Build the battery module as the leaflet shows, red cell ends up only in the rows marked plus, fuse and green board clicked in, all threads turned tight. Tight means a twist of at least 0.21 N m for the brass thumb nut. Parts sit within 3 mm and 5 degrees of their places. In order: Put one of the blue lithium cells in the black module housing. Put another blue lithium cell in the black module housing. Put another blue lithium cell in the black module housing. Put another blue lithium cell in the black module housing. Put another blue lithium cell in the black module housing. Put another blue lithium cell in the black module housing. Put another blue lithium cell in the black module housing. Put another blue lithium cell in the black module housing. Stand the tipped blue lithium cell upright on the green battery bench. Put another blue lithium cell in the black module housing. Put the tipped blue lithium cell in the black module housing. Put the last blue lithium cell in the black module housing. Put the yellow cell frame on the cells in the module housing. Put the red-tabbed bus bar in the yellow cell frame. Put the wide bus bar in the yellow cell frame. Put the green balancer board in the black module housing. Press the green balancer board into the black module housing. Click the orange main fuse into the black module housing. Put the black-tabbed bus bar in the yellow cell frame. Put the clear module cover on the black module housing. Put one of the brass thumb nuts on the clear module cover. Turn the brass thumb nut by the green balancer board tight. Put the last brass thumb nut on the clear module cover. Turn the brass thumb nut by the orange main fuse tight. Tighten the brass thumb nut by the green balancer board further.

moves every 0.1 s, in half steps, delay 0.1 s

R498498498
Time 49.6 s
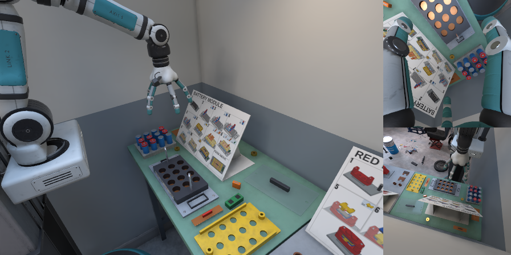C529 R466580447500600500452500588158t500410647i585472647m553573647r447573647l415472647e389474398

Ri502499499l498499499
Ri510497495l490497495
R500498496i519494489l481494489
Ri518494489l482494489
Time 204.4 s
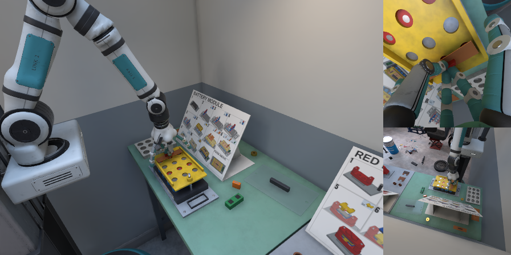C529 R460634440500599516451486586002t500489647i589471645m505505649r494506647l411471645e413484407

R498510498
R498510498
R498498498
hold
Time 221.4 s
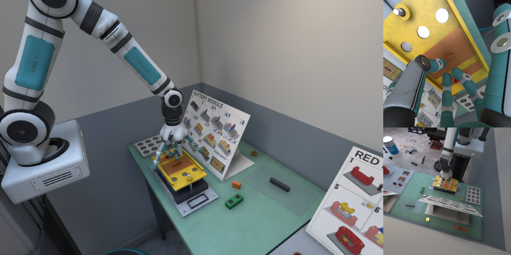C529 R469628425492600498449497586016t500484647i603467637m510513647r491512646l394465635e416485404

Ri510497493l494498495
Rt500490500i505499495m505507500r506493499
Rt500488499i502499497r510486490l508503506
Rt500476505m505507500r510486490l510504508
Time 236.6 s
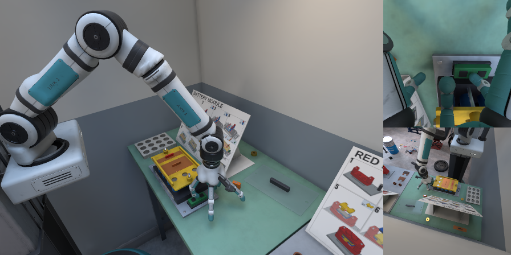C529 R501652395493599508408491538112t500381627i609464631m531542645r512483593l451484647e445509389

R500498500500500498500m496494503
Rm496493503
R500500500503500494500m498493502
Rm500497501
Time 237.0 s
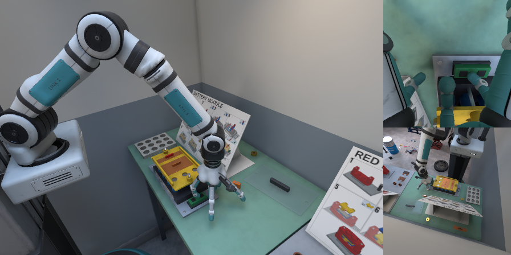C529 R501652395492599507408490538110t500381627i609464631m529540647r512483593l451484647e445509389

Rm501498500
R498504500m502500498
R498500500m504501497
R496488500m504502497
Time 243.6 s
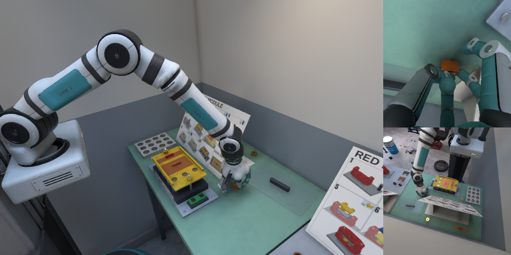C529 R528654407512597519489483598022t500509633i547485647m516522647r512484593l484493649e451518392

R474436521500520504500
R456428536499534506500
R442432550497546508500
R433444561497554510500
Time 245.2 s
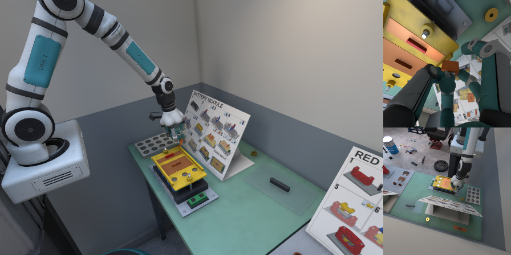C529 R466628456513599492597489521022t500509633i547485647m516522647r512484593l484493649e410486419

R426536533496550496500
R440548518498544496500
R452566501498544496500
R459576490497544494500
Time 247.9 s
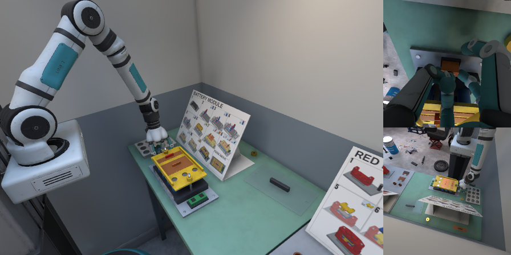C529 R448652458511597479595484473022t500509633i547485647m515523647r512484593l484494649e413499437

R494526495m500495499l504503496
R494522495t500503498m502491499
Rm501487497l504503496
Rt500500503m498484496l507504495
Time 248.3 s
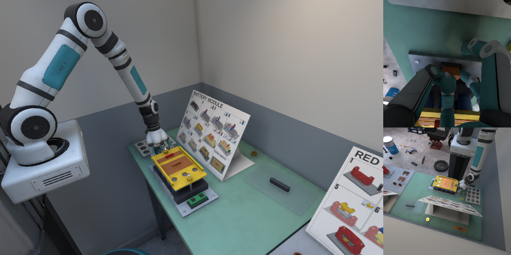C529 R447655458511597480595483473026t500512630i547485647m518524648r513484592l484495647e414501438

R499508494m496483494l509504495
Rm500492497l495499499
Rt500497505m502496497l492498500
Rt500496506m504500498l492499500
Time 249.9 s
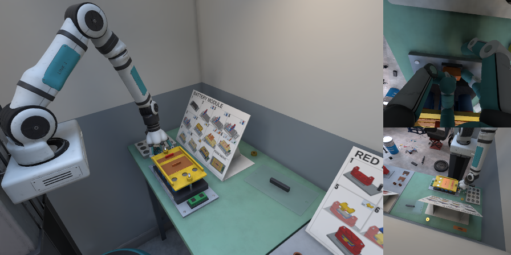C529 R447655458511597480595484473028t500512629i547485647m521527648r513484593l476493647e414501438

R498464500t500503504
R499438508502498502500t500502500
R502414516504494504500t500501496m500501500l500499500
R510406521503488506500t500501494m500502499l499499500
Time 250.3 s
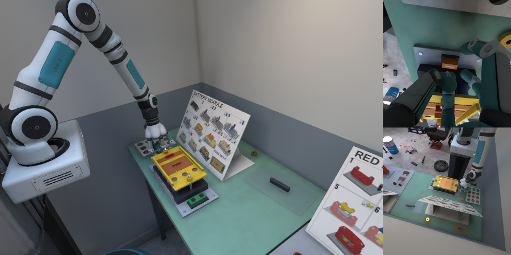C529 R447643460510598481596485475027t500510637i547485647m521527648r513485595l476493647e409493432

R515404526505484507500m501502499
R519406532507482507500
R521406534507482509500
R523408535507480509500
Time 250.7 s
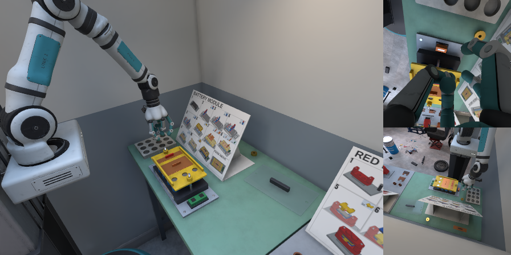C529 R451622467507599487599491487028t500510634i547485647m522529647r513484592l475492647e403485423

R521408532507480509500
R521408532509480507500
R523408533509480507500
R523412533507478507500
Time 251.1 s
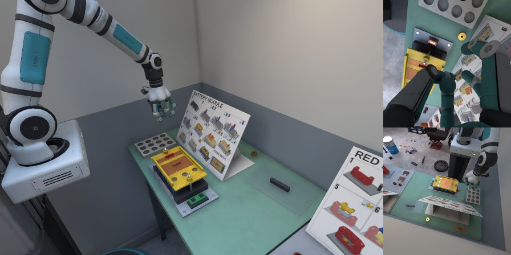C529 R455605474504600494600496500028t500510634i547485647m522529647r513484592l475492647e399481418

R521418532507480507500
R515434526508486505500
R512452515506490503500
R506474505
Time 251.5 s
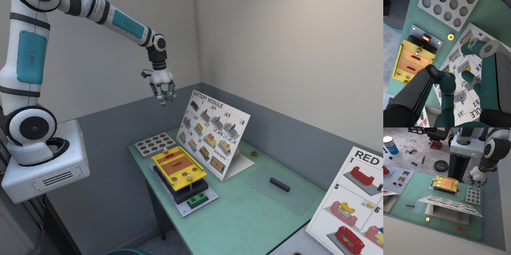C529 R459589481500600499599500513028t500510634i547485647m522529647r513484592l475492647e398480415

hold
hold
R500498498
hold
B507500500
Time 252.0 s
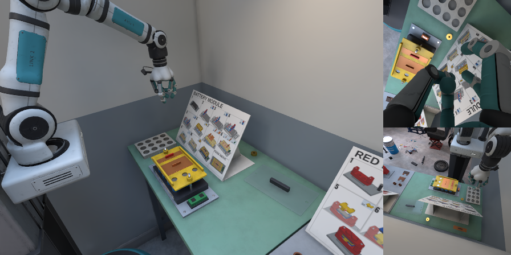C529 R460587481500600500599500515028t500510634i547485647m522529647r513484592l475492647e398480414

B518500500
B529500500
B537500500
B541500500
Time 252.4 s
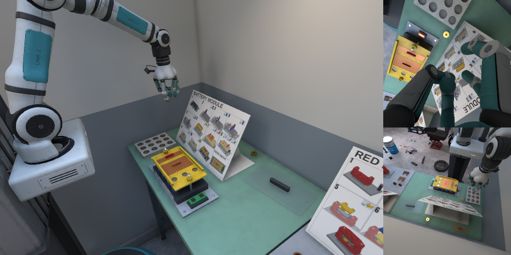C529 R467587485500600500599500515028t500510634i547485647m522529647r513484592l475492647e407480420

B541500500
B536500500
B527500500
B514500500
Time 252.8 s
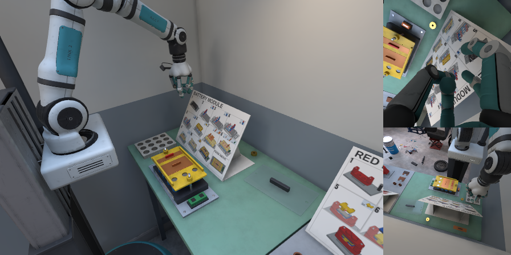C529 R481588493500600499599500515028t500510634i547485647m522529647r513484592l475492647e419480426

hold
hold
hold
hold
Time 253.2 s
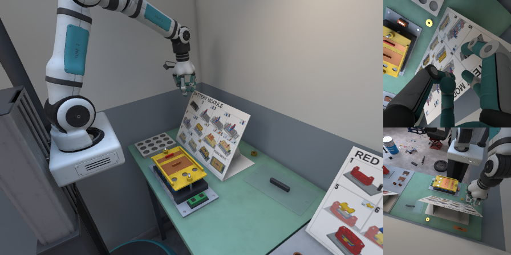C529 R483587494500600500599500515028t500510634i547485647m522529647r513484592l475492647e421479427

hold
hold
hold
hold
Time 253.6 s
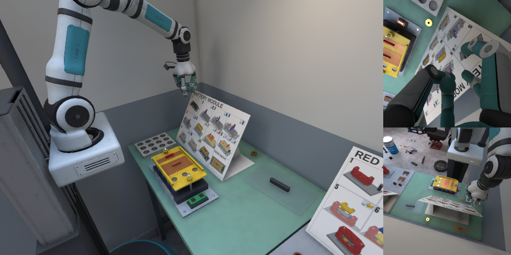C529 R484587495500600500599500515028t500510634i547485647m522529647r513484592l475492647e422480427

R509498513500494500500t500472512i553482492m492489499r478529550l435479498
R519496530502490498500t500466513i559480488m493491499r475534553l412471483
R526498541502486498500t500472510i548484487r476533542
R526496543502484498500t500488503i524493487r484520516
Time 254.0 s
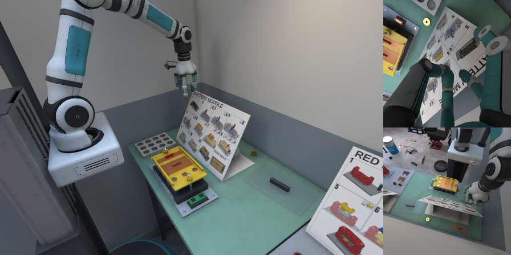C529 R486587498500600500598500518013t500488644i586472645m517523647r502499630l425476651e423481430

R526496543502484498500i513496491m499499500r493509505
R526494543504486498500
R525496545504486498500
R525496545502484498500l499500499
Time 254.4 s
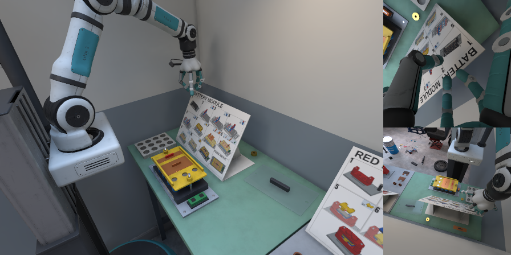C529 R493586509501600502595498530032t500476647i611464631m515520646r486519646l388464630e430487438

R527498545502484496500
R528500543504486496500
R526500543504486498500
R526502543502486498500
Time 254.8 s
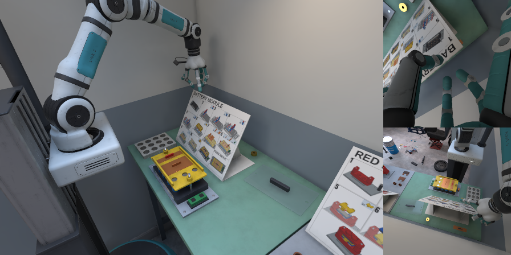C529 R499587520502600504591496541033t500476647i611464631m515520646r486519646l387464629e435493444

R525506545502488496500
R524508543504490496500
R518510536504492498500
R515510528504494498500
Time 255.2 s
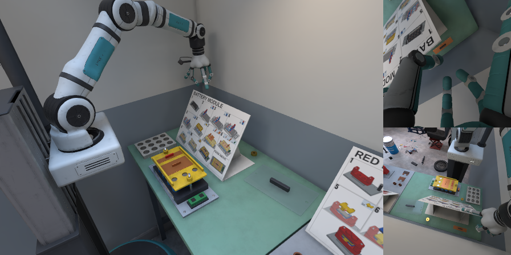C529 R504588529504600505587494548033t500476647i611464631m515520646r486519646l387464629e438499450

R508506515502496498500
hold
hold
hold
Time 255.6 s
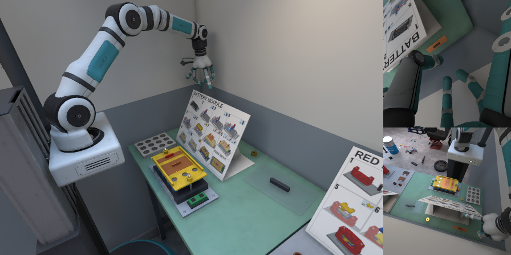C529 R506590533504600507586493551033t500476647i611464631m515520646r486519646l387464629e440503452

hold
hold
R506518503t500504499m498498500r501498500
R511544509498500500500t500506499m497496500r502497500
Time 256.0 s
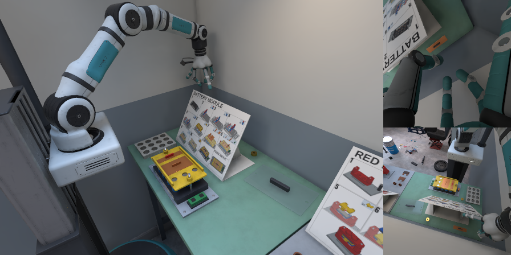C529 R507591534504600507586493551032t500476647i611464631m514520646r486519646l387464629e441504453

R515570512496500498500t500505500r502496500
R513586511t500504500m497496500r503496500
R508594505498500500500t500503500m497496500r503496500
R502596498498500500500t500503499m498498499r502498499
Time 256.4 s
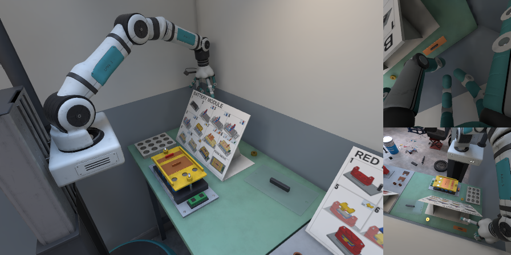C529 R510609536505600504586494551020t500483646i611464631m511515647r489515647l387464629e445514459

R501596490498502500500t500513493i499500501m493491494r507491494l503501503
R504598482498504498500t500499500i501500498m500499500r501500500l500499500
R511594471t500506497i500501500m496494497r504495497l502501502
R518590464t500510494i497501502m493490494r507491494l506502505
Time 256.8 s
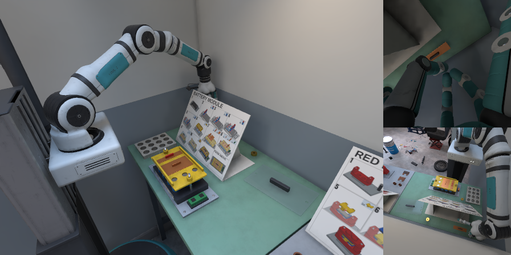C529 R511631533505600502587494549010t500487644i610465632m508511645r492511644l388463630e449522462

R526582459502498498500t500516489i495501504m490487490r509487490l506502505
R531574457t500493504i505498495m502504503r497504503l497499498
R528558465502498498500t500489507i505498495m503508505r497507505
R523538476
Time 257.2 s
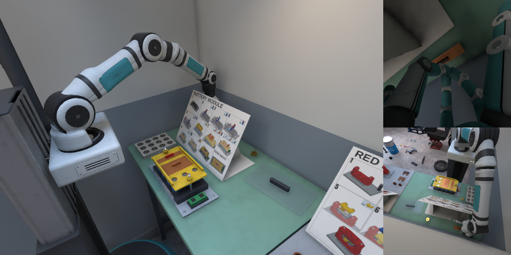C529 R516646526506600503586494550003t500491642i606466636m507507644r493507643l391465632e453528461

R511518487i504499497m502504502
hold
hold
Ri504499497
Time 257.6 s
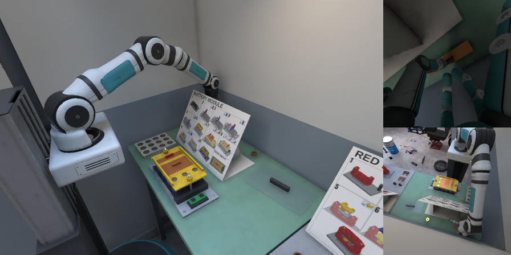C529 R519650524506600503586493551015t500484647i608465633m509513647r491512646l388464630e455531460

R498498498i504499496
R500506496
R502514496
R504518496
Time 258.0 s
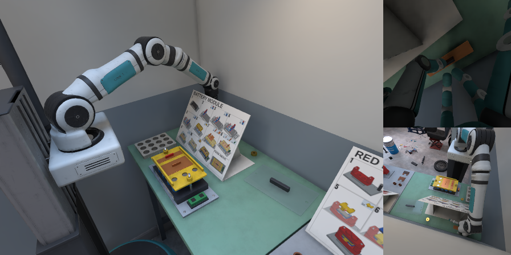C529 R519652524506600503586493551015t500484647i612464630m509513647r491512646l388464629e456532461

R502516498502500500500
R500516496
R500514496
R502510498
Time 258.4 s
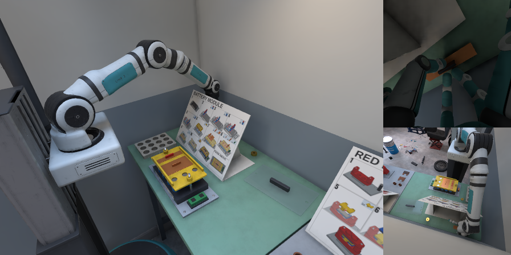C529 R519656524506600504586493551015t500484647i612464629m509513647r491512646l388464629e456535461

R500506498
hold
hold
hold
Rt500504500m498497500r502497500
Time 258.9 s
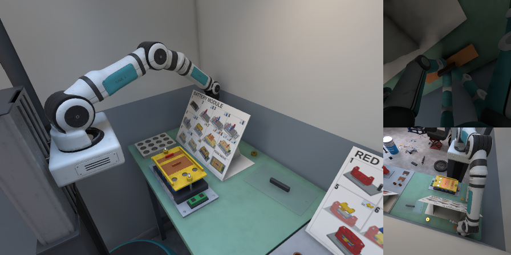C529 R520657524506600504586493551015t500484647i612464629m509513647r491512646l388464629e457536461

Rt500505500m497496500r503496500
Rt500505500m497496500r503496500
Rt500506500m497495500r503495500
Rt500505500m496495500r504495500
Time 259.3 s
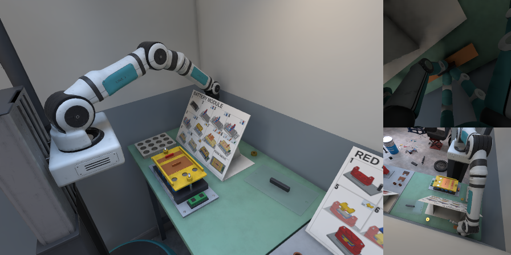C529 R520657524506600504586493551007t500489647i612464629m507510648r493509648l388464629e457536461

Rt500502499m498498499r502498499
Rt500507495i498500502m495494495r505494495l502500501
Rt500512491i495501504m492490491r508490491l505502505
Rt500516489i494502505m491488490r509488490l506502505
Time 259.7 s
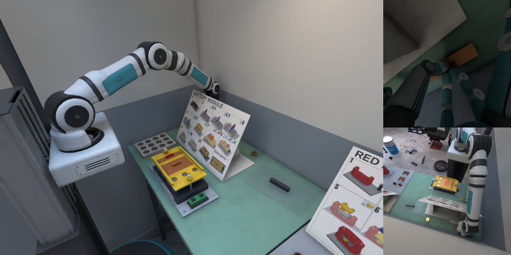C529 R520657524506600504586493551004t500490647i612464630m507508647r494508647l389464630e457536461

Rt500515490i494502505m491489491l506502505
R498488498t500515491i494502505l506502505
R494468499i494502505l506502505
R485444505498506500500i494502504l506502504
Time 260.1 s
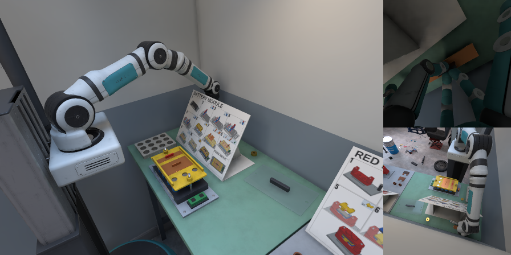C529 R519655524506600504586493551003t500491646i604466636m506508647r494508647l395466636e457535461

R474422513498512498500i494502504l506502504
R470408521498516498500i494502504
R473400527496518498500i493502504l505502503
R481400524496516500500
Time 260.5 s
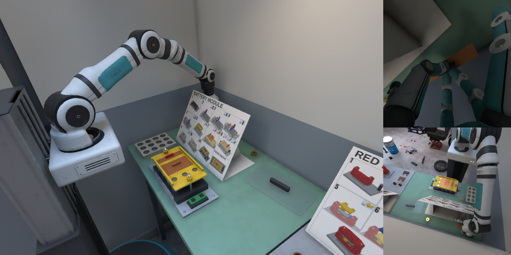C529 R514636528508600501591492541003t500491646i596469642m506508647r494508647l402468641e450523461

R492404515498508500500
R504404496498500500500i496501502m492490492l504501502
R510400477498492500500
R514400461498488500500
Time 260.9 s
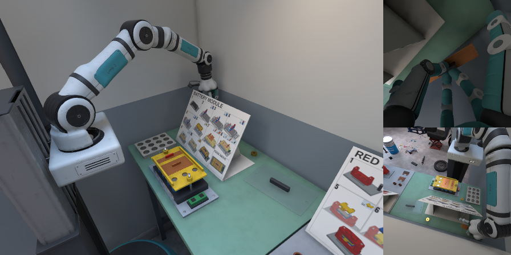C529 R514618530509600500592492539003t500491646i592470644m506508647r494508647l407470643e447517459

R515402449498486502500i498501501l502501501
R510408441500488504500
R503416432500492504500
R490430423500498502500l502500501
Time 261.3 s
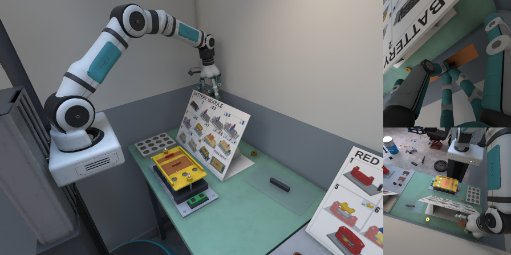C529 R516596517507600500588494548003t500491646i590471645m506508646r494508647l409471645e443501447

R479448413500508502500
R470466406502518504500
R462482402502526504500
R460498399502530502500
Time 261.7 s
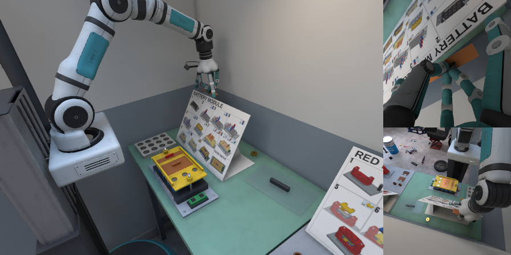C529 R511588500506600501592495540003t500491646i590471645m506508646r494508647l410471645e437491438

R458512399502534502500
R460526401502538504500
R464536404502540504500
R468544404500542502500
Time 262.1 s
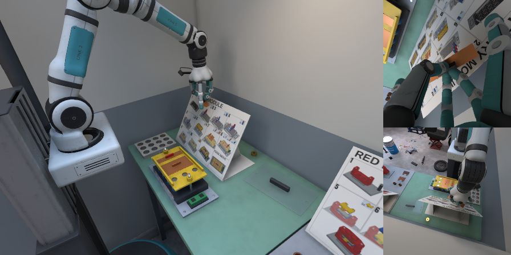C529 R501594477504600502599496511003t500491646i589471645m506508646r494508647l411471645e428480423

R470546404500542502500
R468548406500544502500
R467550408500544502500
R469550408500544502500
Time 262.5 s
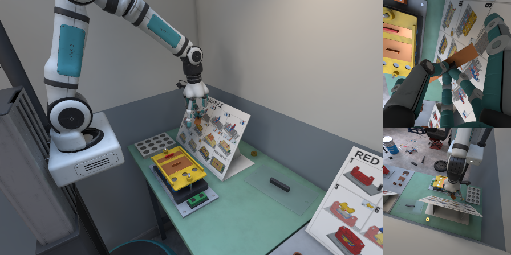C529 R495603459503600501598497482003t500491646i589471645m506508646r494508647l411471645e425478418

R470550406500544502500
R470550406500544502500
R469550408500544502500
R469550408500544502500
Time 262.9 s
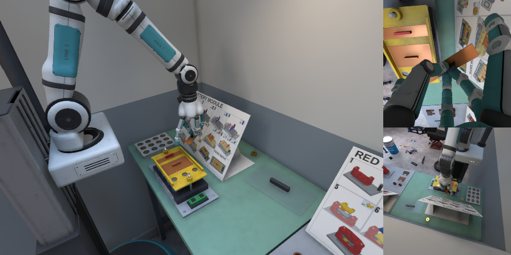C529 R488616438501600501585499447003t500491646i589471645m506508646r494508647l411471645e424477412

R467552408500544500500
R469550410500544500500
R471548413498542502500
R474542423498536502500
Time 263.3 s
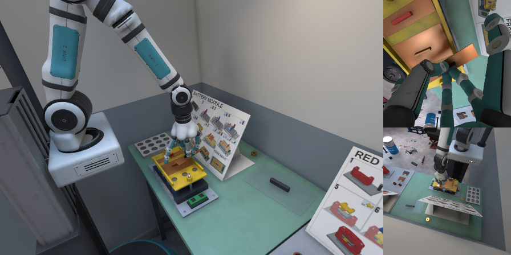C529 R481627418500600501563500422003t500491646i589471645m506508646r494508647l411471645e429478407

R480532442498528500500
R488518465500518500500
R494506483
R496500496
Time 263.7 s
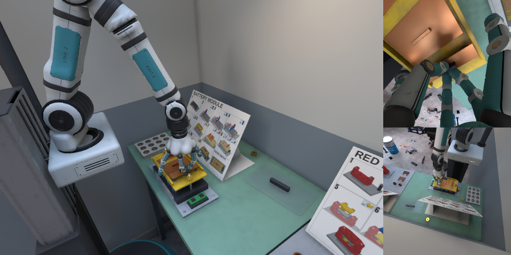C529 R478632410500600501551501414003t500491646i589471645m506508646r494508647l411471645e432479404

hold
R500498500498500500500
R500498498
hold
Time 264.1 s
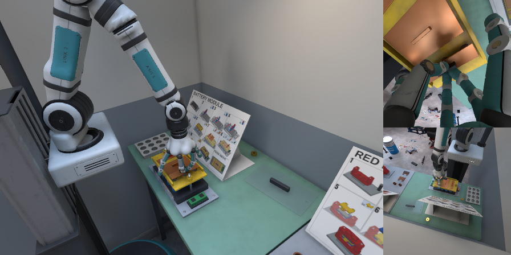C529 R478632410500600500551500414003t500491646i589471645m506508646r494508647l411471645e432479405

hold
R498500500496498498500
R498502502490498497500
R498504504490498497500
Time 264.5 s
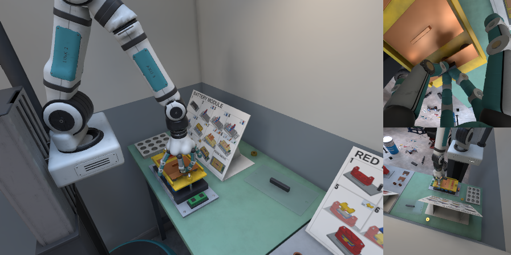C529 R478633410501600498552498414003t500491646i589471645m506508646r494508647l411471645e432479405

R498508502m492490493r509488491
R498510498
R500510498
R500510498
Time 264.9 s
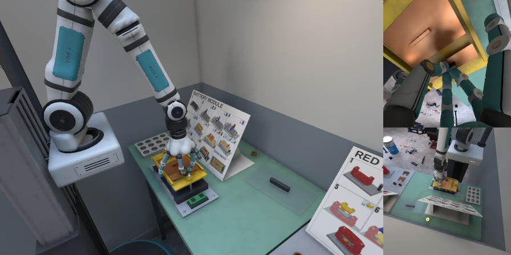C529 R478635410502600494552494415003t500491646i589471645m506508647r494508647l411471645e433480407

R498510498
R498508498
R500504500
hold
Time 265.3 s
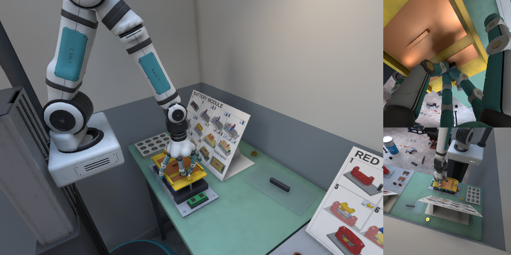C529 R478637410502600494552494415003t500491646i589471645m506508647r494508647l411471645e436481407

hold
R498500498
Rt500512493m493492495r508490493
Rt500505497m497497498r503496497
R498496498t500499500m500500499r499500500
Rm500501500
R500494500m500501500r500500499
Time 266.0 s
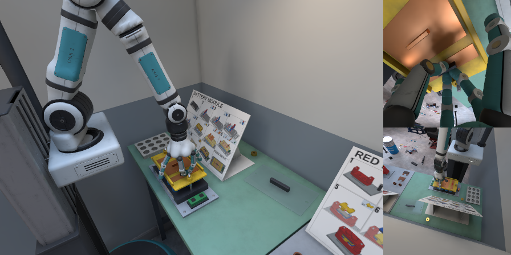C529 R478637410502600494552494415006t500489647i589471645m507509647r493509647l411471645e436481407

R500480500500498498500t500500499m501501499r500501499
R502462500500496498500t500498499m501502499r499502499
R508454501502490500500t500494500i507498497m503504500r497505500l493498496
R520458502502482502500t500490500i513496492m505507500r495507500l487496492
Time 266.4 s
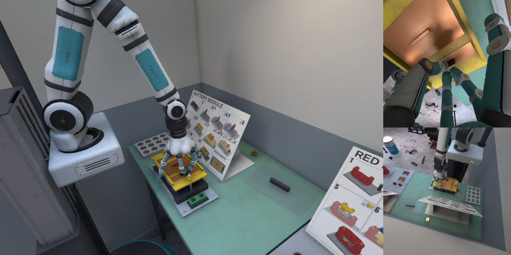C529 R478631411503600495554494416009t500488646i590471645m508511646r492510646l410471645e429478406

R542472498500468504500t500489500i513496492m506509500r494509500l484495489
R563486494500454504500t500492500i512496492l487496491
R580500488500444504500i512496491l490497493
R590510483502438502500l493498495
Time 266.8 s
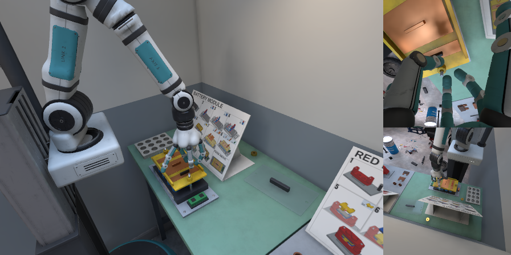C529 R489626410502600496575496434030t500477646i606466636m514519646r487518646l394465635e433480405

R594518482502434502500i505498495l495499496
R597520480500434502500
R597522480500434502500i502499498l499499498
R597524480502434500500i504499496
